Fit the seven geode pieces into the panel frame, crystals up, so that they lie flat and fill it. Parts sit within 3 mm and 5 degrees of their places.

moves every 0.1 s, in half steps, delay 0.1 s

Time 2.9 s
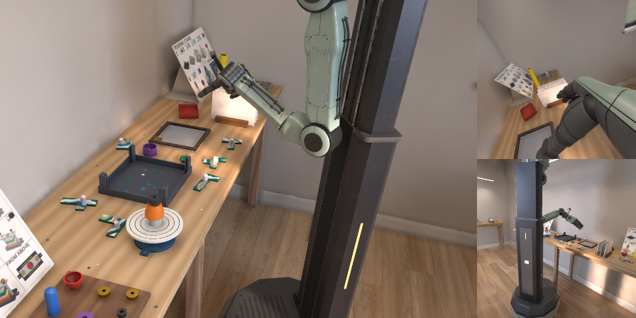C530 R487657649443564551570505572115t519487648i527625649m505626650r484626645e567647548

hold
Rm500498500
Ri497500500m500477498r500488501
Ri495500500m501448482r500451492
Ri493500499m502436455r502430465
Rm502455450r503442438
Rm502481465r503474446
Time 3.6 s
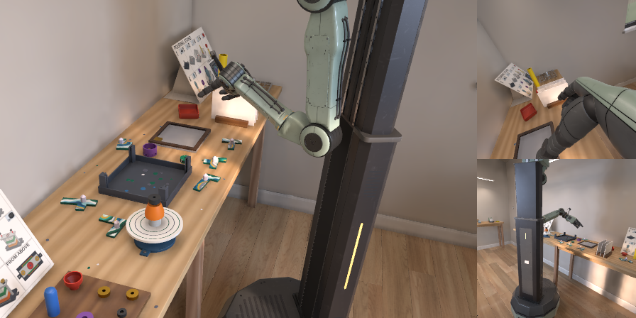C530 R487657649443564551570505572086t519487647i521622649m506562617r484562623e567647548

Rm501496487r501495471
Rm500499492
Ri500501500
R498490502500498500500t500503501i500497500r500500499
R494474506500494500500t500507501i500493500
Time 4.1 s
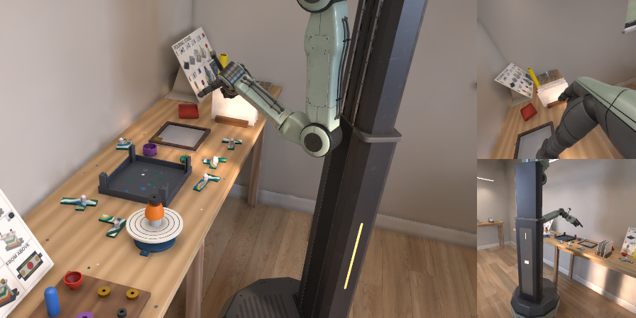C530 R487656649442564551569505572080t520487648i520621650m507553590r487548580e567647548

R488452514500488498500t500510501i500491500
R481434519500482498500t500511500i500491500
R475432521498472498500t500510500i500490500
R473440521498462498500t500510500i500490500
R476466511500454496500t500510500i500489500
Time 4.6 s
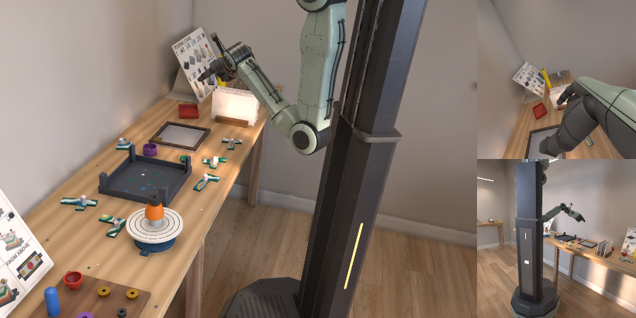C530 R482642653435565539555505584057t520502649i520605650m507552590r487548580e560648552

R482502499500450496500t500511500i500490500
R486532486500450496500t500511500i500489500
R491550474500452498500t500510500i500489500
R493558464500454498500t500510500i500489500
R495558460502454498500t499510500i500489500
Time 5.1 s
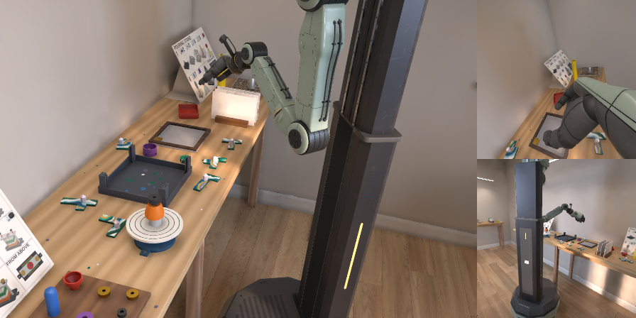C530 R477646649427568506511504599032t520519649i520589650m507552590r487548580e558648550

R499558456502454496500t500510500i500495500
R503560454500456496500t500510500i500495500
R507562450500454498500t501502499i501495499
R509562448502452498500t501512497i502482496m500500497r500500497
R513568448502450496500t500501500i500498500m501500500r500500501
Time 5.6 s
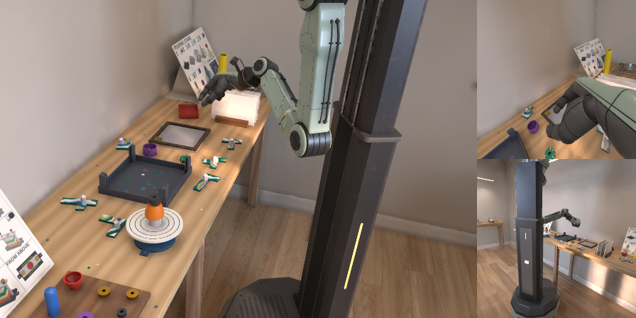C530 R477663635433570476468502595015t520531648i521578650m508552590r487548580e559647544

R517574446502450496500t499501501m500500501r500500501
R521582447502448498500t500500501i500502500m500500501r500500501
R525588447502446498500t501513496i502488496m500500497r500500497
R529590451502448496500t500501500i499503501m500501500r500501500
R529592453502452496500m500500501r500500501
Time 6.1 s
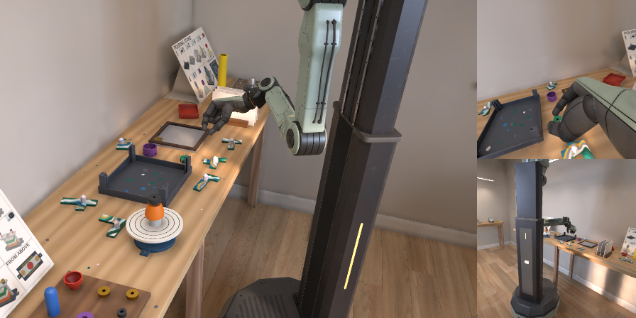C530 R484684619453573450427500568000t520541647i522568647m508552588r487548578e556647546

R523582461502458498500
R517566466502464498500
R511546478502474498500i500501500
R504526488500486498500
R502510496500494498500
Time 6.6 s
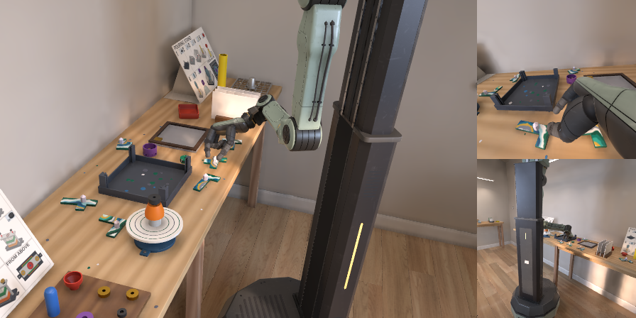C530 R490703610472574439409499541011t519535649i521577650m508553590r487548580e554648553

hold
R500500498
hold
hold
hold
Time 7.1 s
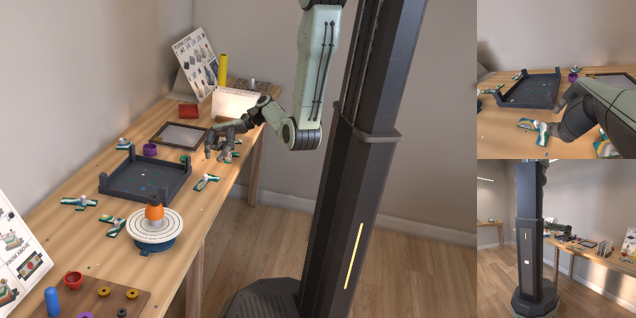C530 R490703610474574438408500539011t519535649i521578650m508553590r487548580e554648554

hold
R496508492
R491516480
R485528466500502500500
R481536457
R483536456
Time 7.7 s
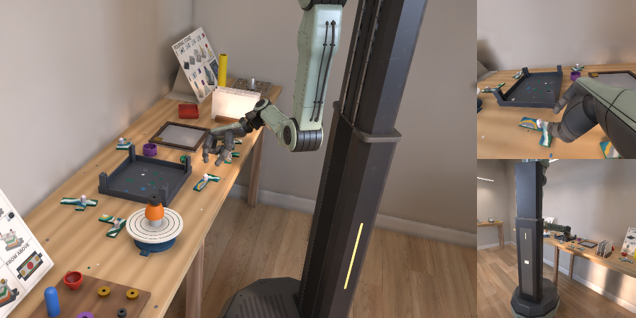C530 R488707605473574438408500540011t519535649i521578650m508553590r487548580e555648551

R485530462
R489522472
R491514482
R496506492
R500502498
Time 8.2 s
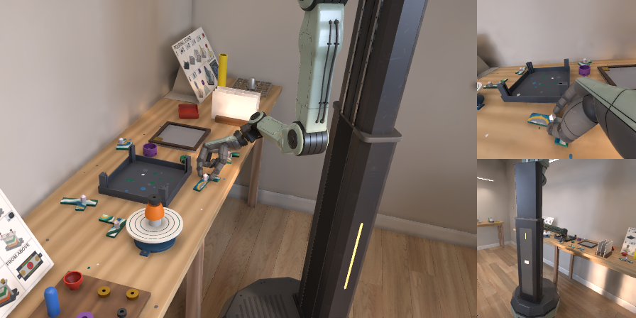C530 R484714596473574439408500540011t519535649i521578650m508553590r487548580e558647547

hold
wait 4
Rt500503500i500496500
Rt500505500i501494500
Ri501494500
Rt500504500i501494500
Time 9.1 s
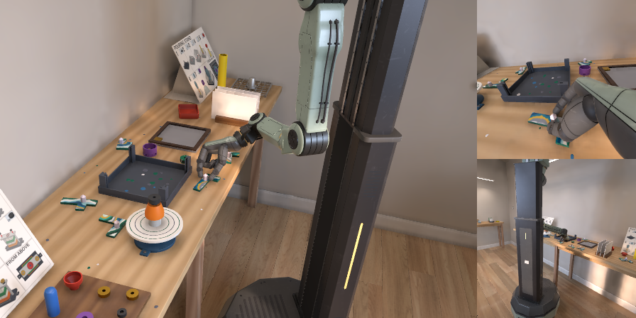C530 R484715596473574439408500540007t520537649i521574650m508552590r487548580e558647546

Rt500504500i501494500
Rt500500499i500498500
Rt500504499i500495498m500500499r500500499
Rt501507498i501493497m500499496r500500496
R500494500
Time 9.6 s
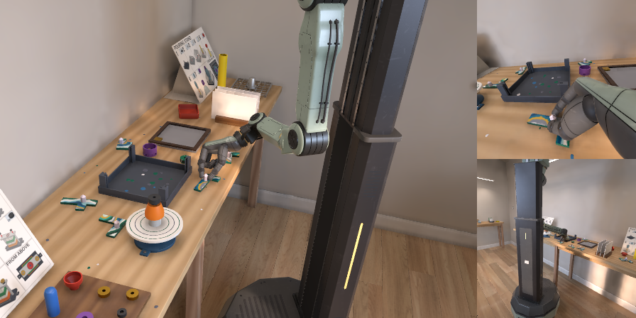C530 R484714596473574439408500540003t519539649i521570651m508552589r487548580e558647546

R500480500t501508498i501493498m500500496r500500496
R502464502500504500500m500500496r500500497
R510454508500508500500m500500496r500500497
R521442527500516500500m500500496r500501497
R531426553500532500500
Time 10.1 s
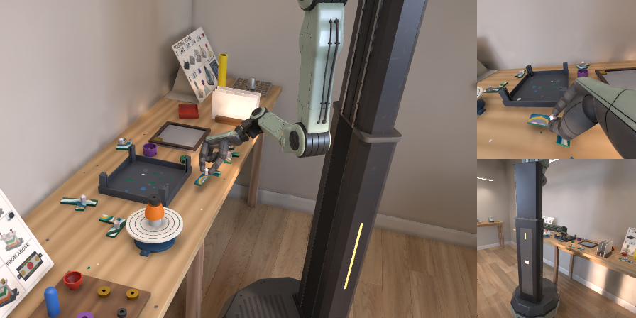C530 R485707597471575440410500543001t519540649i521569650m508552583r487548574e559647543

R530424573498544500500m500500496r500501497
R522430587498550500500
R507440596500552500500
R491452602500552500500m500501498r500501498
R479464605500552502500
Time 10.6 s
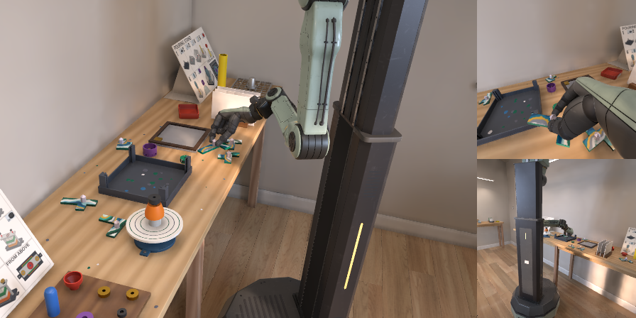C530 R490688618450574456434500575001t519540649i521569650m508552578r487550570e557646538

R471476607500550502500
R463488609502550500500
R459500607502548500500
R457510605502546500500
R459520601502544500500
